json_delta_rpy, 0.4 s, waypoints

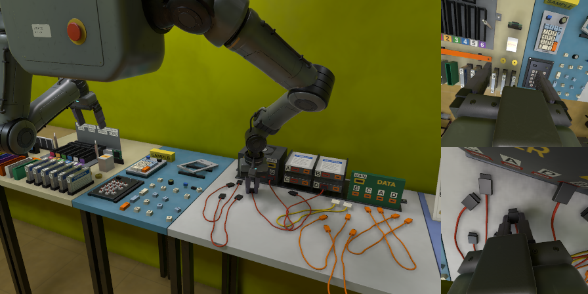R 433 -259 14, 12 6 -99, 43 -90 0, 20. L 305 350 223, 26 0 -97, 0 -100 0, 94. Base. Camera -579 -568 593, 85 37 -36, 40 -92 1

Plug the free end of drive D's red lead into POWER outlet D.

{"right": {"position": {"x": 11.8, "y": -3.6, "z": 45.5}, "rotation": {"roll": 0.1, "pitch": -0.1, "yaw": -7.8}, "grip": 0.00}, "base": {"forward": 0.1, "left": 0.0, "turn_left": 0.0}}
